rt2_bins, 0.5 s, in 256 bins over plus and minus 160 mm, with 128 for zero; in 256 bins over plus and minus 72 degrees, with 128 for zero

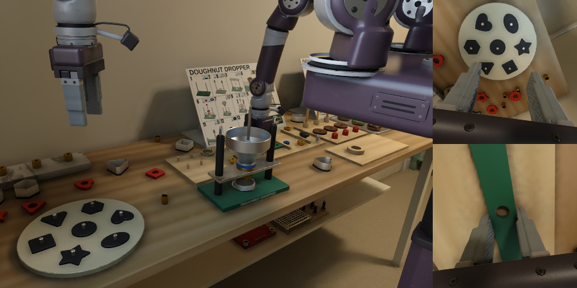R 448 -133 25, 0 0 -100, -98 18 0, 32. L 404 476 290, 0 0 -100, -65 76 0, 60. Base. Camera -169 740 480, 63 -68 -38, -72 -69 3

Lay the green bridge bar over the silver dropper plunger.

0 110 163 196 128 128 124 200 128 128 128 128 128 128 92 128 128 128
